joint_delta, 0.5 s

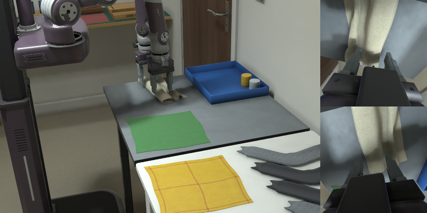R joints -21 78 -22 115 -1 9 -76, 419 -52 44, 0 0 -100, 99 15 0, 58. L joints -17 68 -5 115 -19 1 -46, 398 87 41, 1 0 -100, -99 -15 -1, 60. Torso joints 814. Base. Camera 21 -1671 766, 21 88 -43, 97 -25 -5

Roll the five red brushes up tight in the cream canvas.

R501516504486499495500500 L502518498488503497496500
